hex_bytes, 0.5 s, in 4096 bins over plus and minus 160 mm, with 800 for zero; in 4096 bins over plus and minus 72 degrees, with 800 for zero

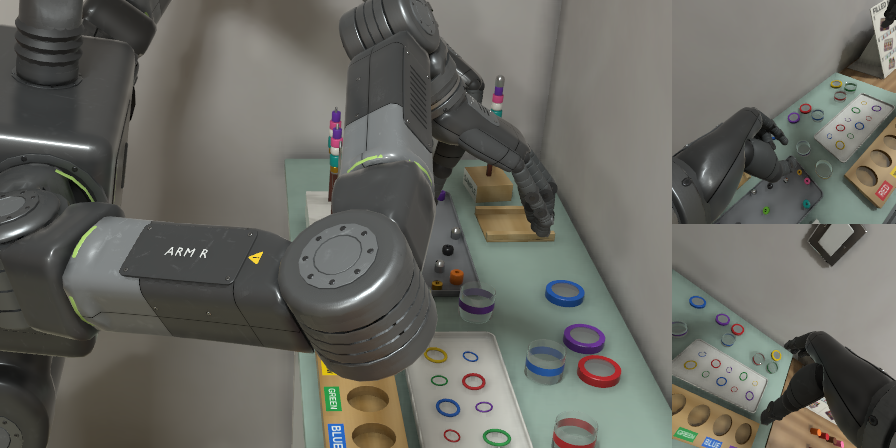R 165 529 987, 0 100 0, 100 0 7, 96, tips 15 -12 123, 21 106 124, 4 106 125, -13 107 122, -28 104 102. L 163 599 1313, -10 93 -36, -96 0 27, 12, tips 15 -28 124, 15 -65 125, 7 -44 74, -10 -40 66, -22 -39 59. Base. Camera 1584, 2 48 88, 100 -4 0

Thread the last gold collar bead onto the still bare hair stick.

80080280180080080000080080080080080080080080080080080080080080080063E7FEC087D573B8A3E0A800800800800800800800800800800800800800800800800800800
